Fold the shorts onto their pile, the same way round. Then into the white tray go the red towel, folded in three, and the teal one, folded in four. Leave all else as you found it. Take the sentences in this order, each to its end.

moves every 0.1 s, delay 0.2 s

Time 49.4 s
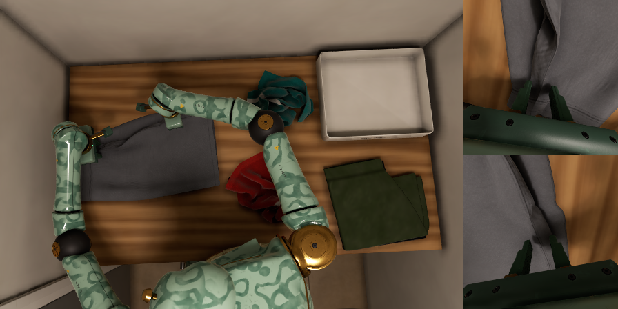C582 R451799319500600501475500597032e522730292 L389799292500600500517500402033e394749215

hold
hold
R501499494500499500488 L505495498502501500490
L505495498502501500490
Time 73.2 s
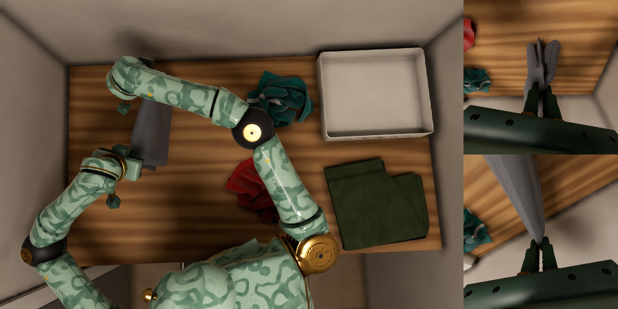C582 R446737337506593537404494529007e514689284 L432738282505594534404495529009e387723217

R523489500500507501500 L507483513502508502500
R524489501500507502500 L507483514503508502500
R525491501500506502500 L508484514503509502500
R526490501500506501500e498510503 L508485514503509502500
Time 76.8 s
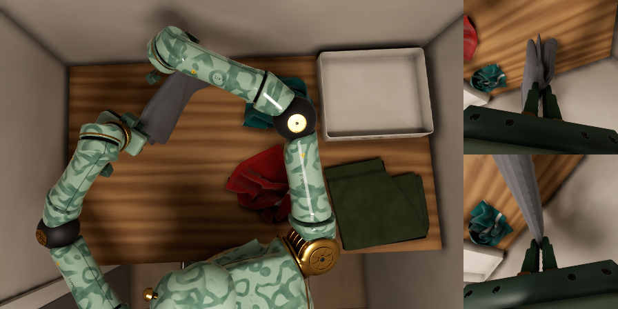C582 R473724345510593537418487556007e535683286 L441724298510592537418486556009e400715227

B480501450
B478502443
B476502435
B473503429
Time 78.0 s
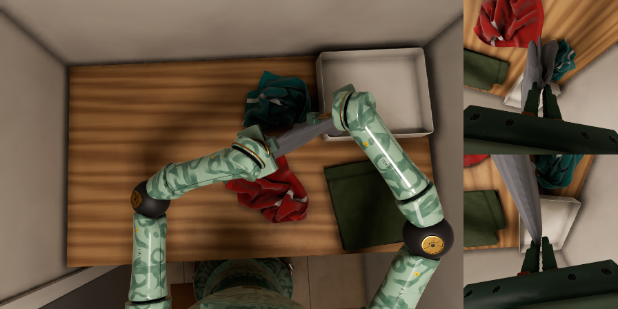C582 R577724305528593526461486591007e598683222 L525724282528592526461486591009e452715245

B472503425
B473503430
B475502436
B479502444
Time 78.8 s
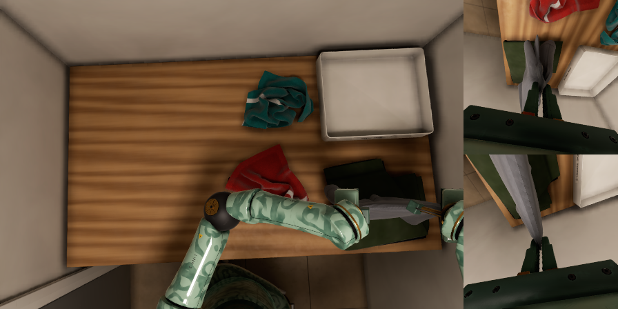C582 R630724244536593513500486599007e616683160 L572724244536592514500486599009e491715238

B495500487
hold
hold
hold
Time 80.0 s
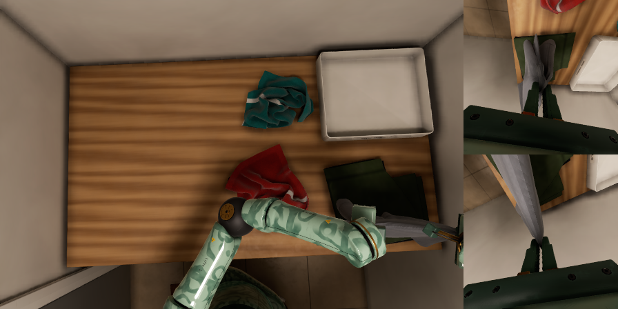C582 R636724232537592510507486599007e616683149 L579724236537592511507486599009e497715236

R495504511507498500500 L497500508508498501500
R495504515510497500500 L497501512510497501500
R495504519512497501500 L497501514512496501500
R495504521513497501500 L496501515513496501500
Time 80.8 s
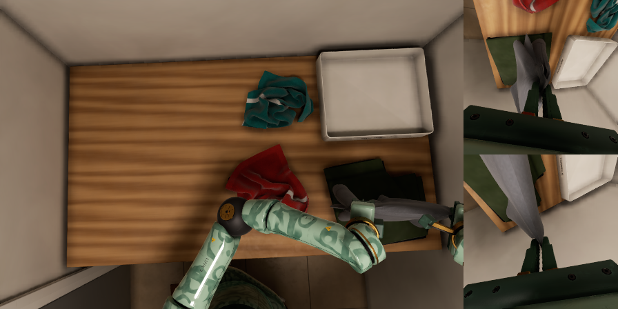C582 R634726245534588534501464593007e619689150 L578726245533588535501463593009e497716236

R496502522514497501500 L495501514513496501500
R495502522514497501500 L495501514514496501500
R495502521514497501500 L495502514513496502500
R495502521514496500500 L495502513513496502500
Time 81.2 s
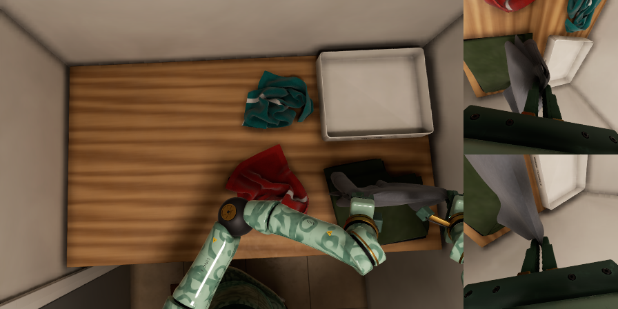C582 R633727256531580551498446584007e621695151 L577728253528581552498446584009e497718236

R495502521514496500500 L495502512513496502500
R494501521514497501500 L495502512513496502500
R493501520514497501500 L495503512513496502500
R494501520514497501500 L494503512513496502500e505512497
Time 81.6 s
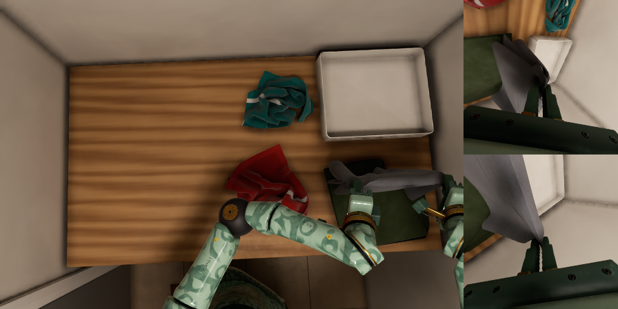C582 R632729268527567569495429571007e622704154 L577729262522568570495429570009e498722235

R494501520514496501500 L494502513513496502500e504510497
R493500519514496501500 L495503513512496502500
R491499519514496501500 L496502512513496502500
R490500517513496500500 L495502511513496502500
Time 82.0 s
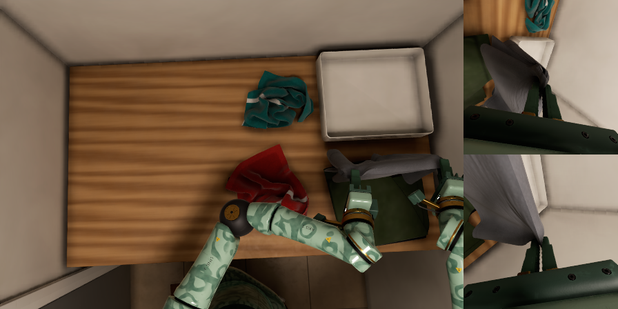C582 R631729278522553582493417556007e620711157 L576730269516554583493417555008e498727235

R490500515512496500500 L495502511512496502500
R492500511511497501500 L496502509510497502500
R492500505509498501500 L497501505507498501500
R493500499506499500500 L497501501504499500500
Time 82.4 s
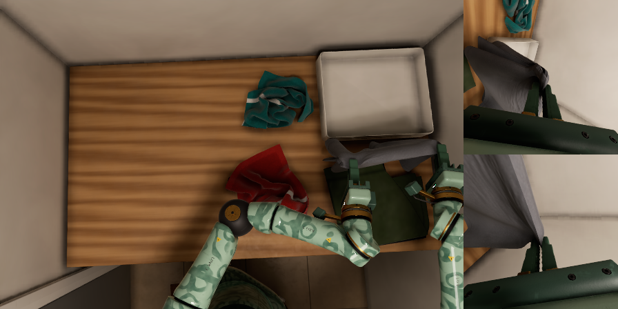C582 R630730286518540590492410542007e617716160 L575730275511540591493409541008e497728235

L496500499502499500500
L497501497
hold
hold
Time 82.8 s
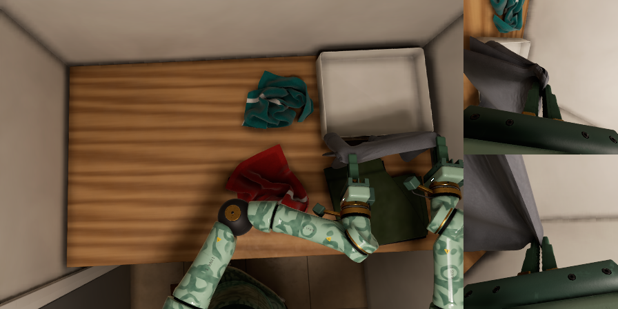C582 R630730291516532593492406534006e614719162 L575730278509533594492406534008e497728235

hold
hold
hold
hold
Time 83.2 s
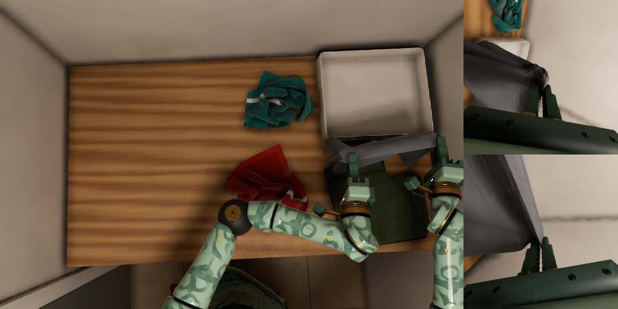C582 R630730291516532593492406534006e614719162 L575731278509533594492406534008e497728235

hold
hold
hold
hold
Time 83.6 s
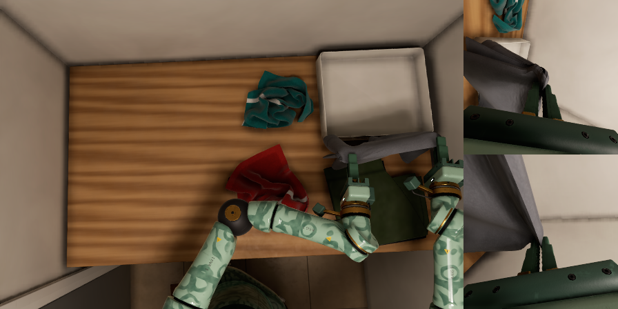C582 R630730291516532593492406534006e614719162 L575731278509533594492406534008e497728235

hold
hold
hold
hold
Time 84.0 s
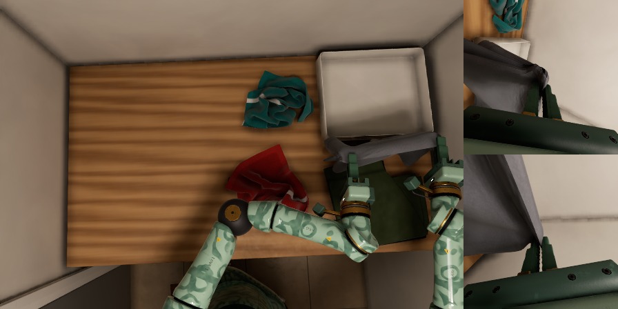C582 R630730291516532593492406534006e614719162 L575731278509533594492406534008e497728235

hold
hold
hold
hold
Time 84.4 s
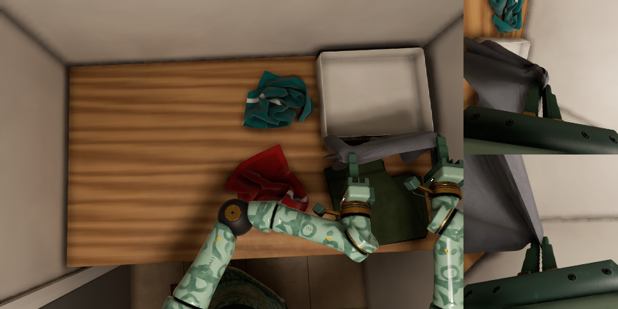C582 R630730291516532593492406534006e614719162 L575731278509533594492406534008e497728235

hold
hold
hold
hold
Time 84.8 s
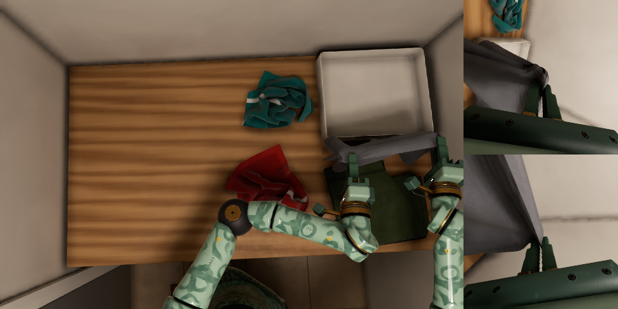C582 R630730291516532593492406534006e614719162 L575731278509533594492406534008e497728235

hold
hold
hold
hold
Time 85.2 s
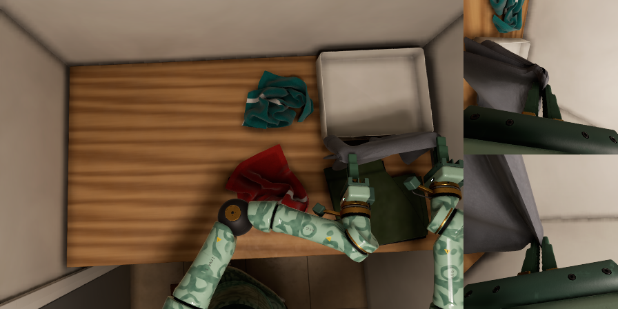C582 R630730291516532593492406534006e614719162 L575731278509533594492406534008e497728235

hold
hold
hold
hold
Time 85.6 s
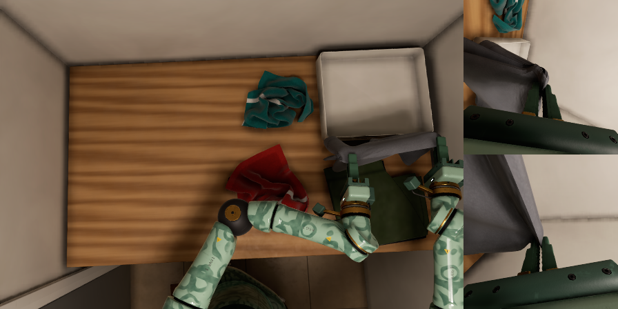C582 R630730291516532593492406534006e614719162 L575731278509533594492406534008e497728235

hold
hold
hold
hold
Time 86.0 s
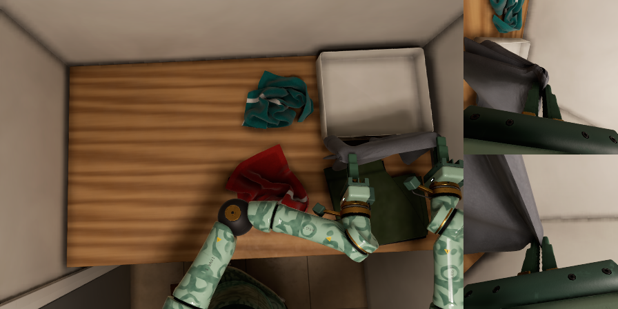C582 R630730291516532593492406534006e614719162 L575731278509533594492406534008e497728235

hold
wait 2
R493504491 L499505495
R495509490e482513513 L500511495
R499516490e482516513 L502518496
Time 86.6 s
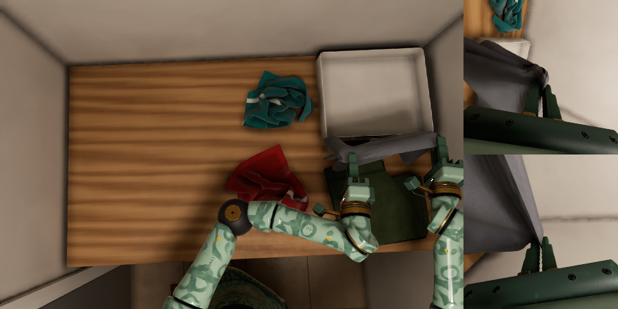C582 R630730291516532593492406534006e614719162 L575731278509533594492406534008e497728235

R500522490 L504522496
R499523490 L505524495500501500500
R500523488 L505525494
R499521486500499501500 L504524494
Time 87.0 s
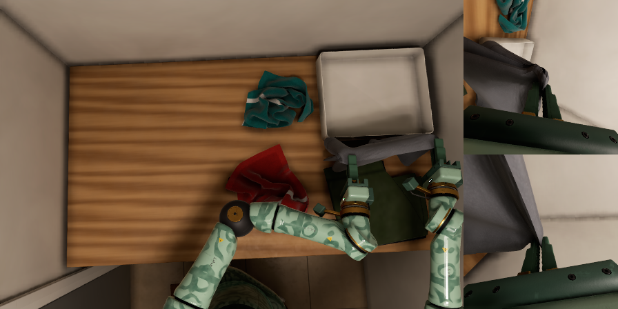C582 R633738291516533593492406534006e614724162 L577738278509533594492406534008e498730234

R499519485 L504522493
R498517483499500500500 L503520491499501500500
R498515480497500499500 L503517487497502499500
R498513474496500499500 L502515479495502499500
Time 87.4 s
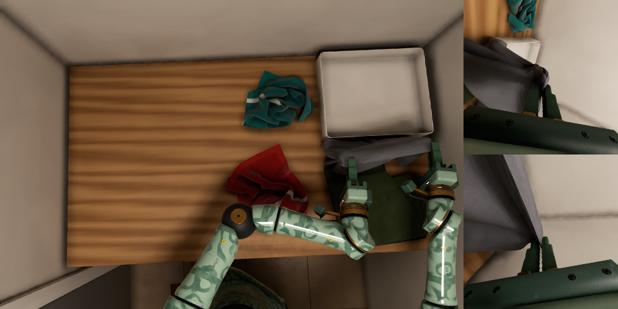C582 R636748289515533593492406535006e614730161 L580748277511534594492406534008e499735233

R499513468495500499500 L503514472494501498500e511504492
R500512466495500499500 L504514470495501498500
R500513467494500499500 L503514471495501499500
R499515470494500499500 L502515473495501499500
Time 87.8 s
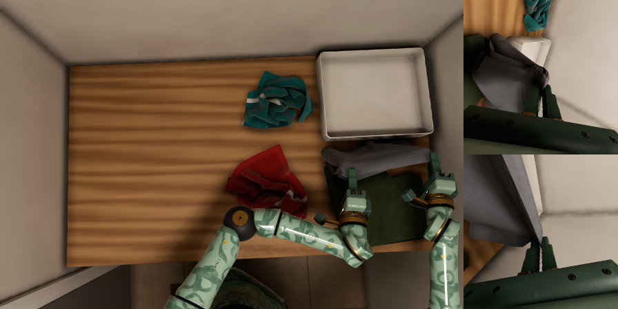C582 R638753282515538591491409539006e619732156 L582753269514539591491409540008e500738231

R499515473494499499500 L502516474495501498500
R499516475495499499500 L502516475495502498500
R500516475495500499500 L502516476495502499500
R501516477495500499500 L502516478495501499500
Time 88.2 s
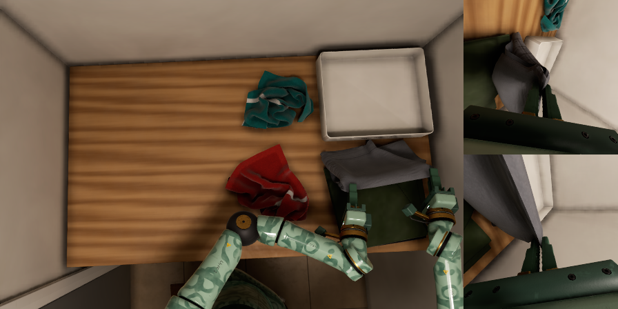C582 R640759272516545588490412546006e626734147 L584759259517545588489412547008e502744228

R501514480495499499500 L502514480496501499500
R499511484496499500500 L501512484497501499500
R498508488497500500500 L499508488
R497505492 L498504492498500500500
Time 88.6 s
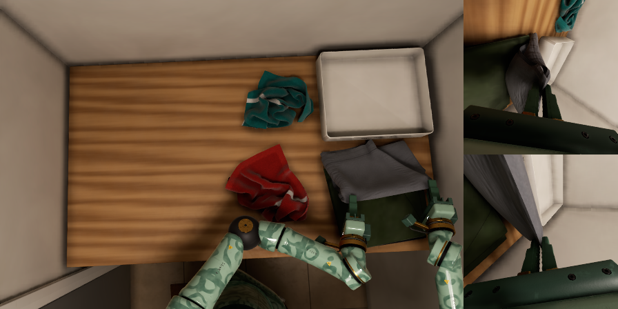C582 R641765264516550585488415551006e630735141 L586765252520549585489415552008e504749225

L498502495
hold
hold
hold
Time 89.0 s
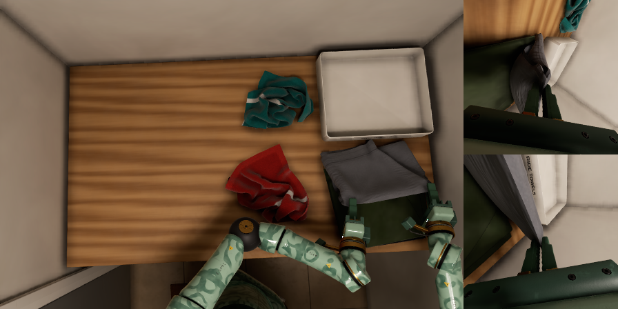C582 R642767263516551584488416553006e631736139 L586767250521551584488417554008e504750224

hold
hold
hold
L498501497
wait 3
R498501493 L498502493e505491502
R499503489499500500500 L499503489
R500505485 L500504484499500500500
R500506482498499500500 L501506481498501499500
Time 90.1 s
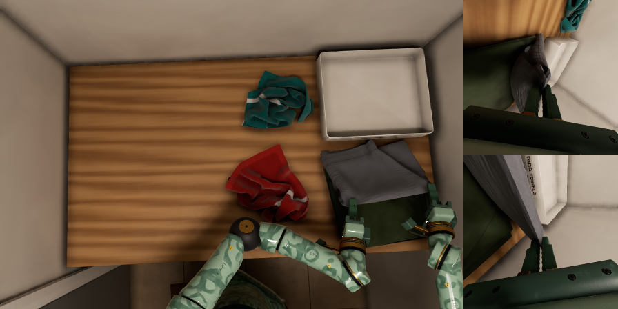C582 R642767261516552584488416553006e632736138 L586767249521551584488416554008e504750224

R501507479497499499500 L502508478498501499500
R502509478 L502509476498501499500
R502511478497500500500 L502511476498501499500
R502511478497500500500 L503511477498502499500
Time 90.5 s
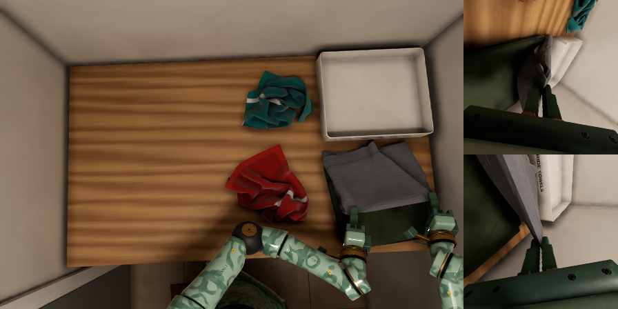C582 R643769255516554583487418555006e634736133 L588770243522552582488418556008e506752221

R502511479497500500500 L502512478498501499500
R502513480498499500500 L501512479498501499500
R501514481498499500500 L501514480498501499500
R502516481498500500500 L501515481498502499500e504495499
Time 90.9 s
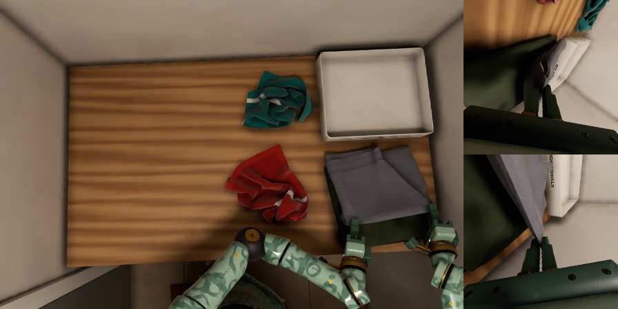C582 R645774247516556581487420558006e637737126 L590774235525554580487420558008e508756217

R501516482498500500500 L501517481498502499500e504495500
R501517482498500500500 L501517482e505496499
R501518483 L501518483498501499500
R501518485498500500500 L501517484
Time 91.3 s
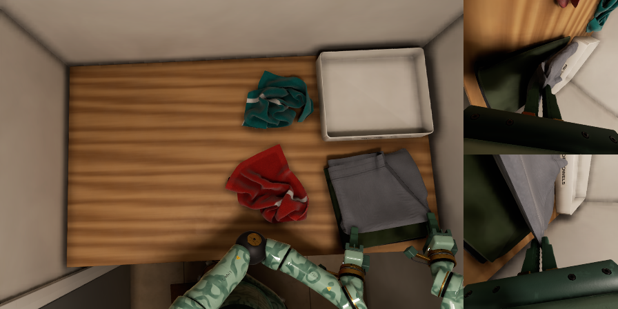C582 R646780240515558580487421560006e638738121 L591781228528556578487421561008e508759214

R500518487 L500517486
R499516488 L500516488499500500500
R499513490499500500500 L500512490
R498509493 L499509492499500500500
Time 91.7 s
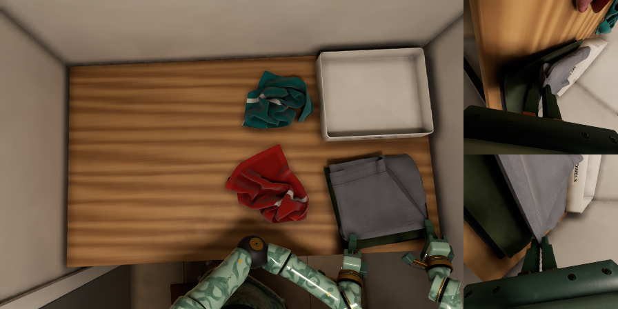C582 R648788235515560579487422562006e638741115 L592788222529557577486423562008e509762210

R498505496499500499500
R497502497
L497501497
hold
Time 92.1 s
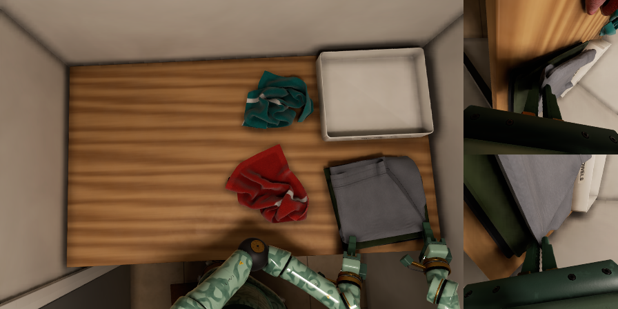C582 R648790233515561578486423562006e638742115 L593790221529557577486423562009e510763209

hold
R497502495501500501500 L498502494
R497503492 L497503491501500501500
R497504490502500501500 L497504490502500501500
R497504490502500500500 L497504489502500501500
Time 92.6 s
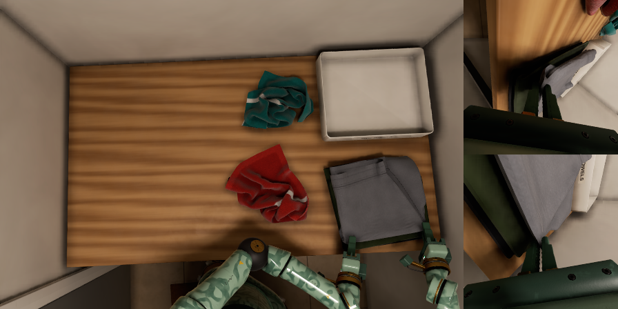C582 R648790233515560578486423562006e638742114 L593791221529557577486423562009e510763209

R497503493 L497504491
hold
R497501498
hold
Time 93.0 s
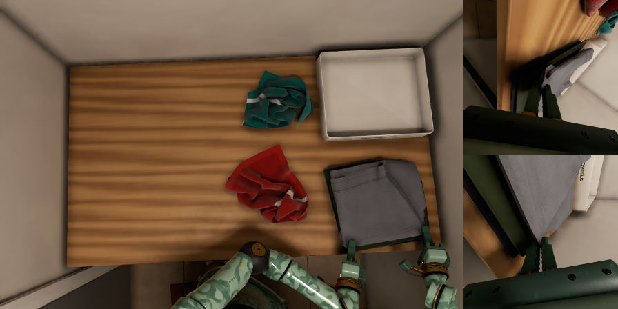C582 R648791230515558580487421560006e638744111 L592791218529554579486421559008e510764207

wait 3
R498501498
hold
hold
R497499500500500500509 L497501499499500500510
R497497502500500500524 L497499501499500500522
R496497502 L497500500
R497498500 L497503498
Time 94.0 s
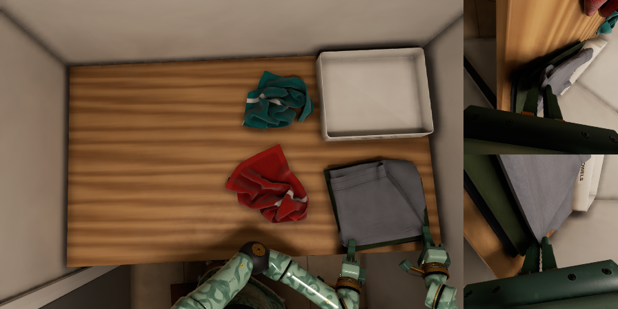C582 R648791231515558580486421560023e638743112 L592790219529553580486420558025e510764208

R496498496 L497502495
R496498493 L496502492499500501503
R495498490 L494501488
R496497487500500500503 L493500484498501501504e502495502
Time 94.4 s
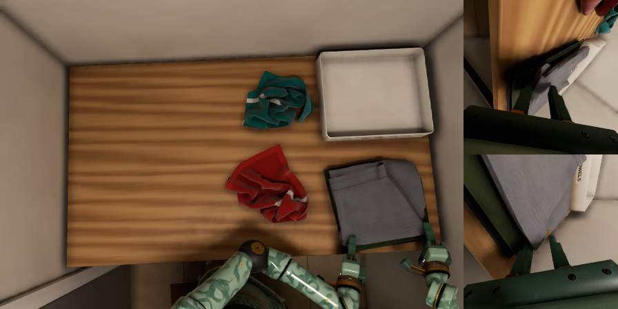C582 R648790231515558580487421560030e638743112 L592789220529554579486421559029e510764208

R496495485 L493497483e503495501
R495493484 L493494482e503498499
R495490482 L492490481e503500497
R495488482 L492488482
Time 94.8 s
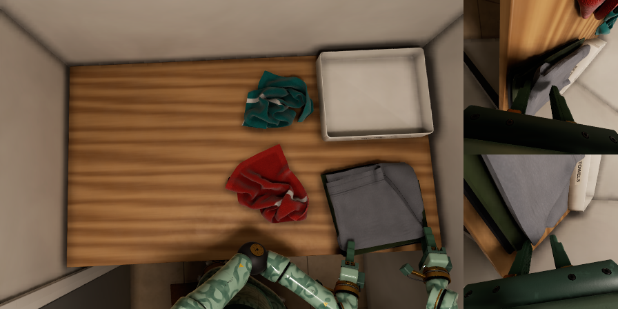C582 R647787227515558580486421560033e639741106 L590788214529555578487421560034e509767205

R496491488 L494492487
R497498494500500500503
hold
hold
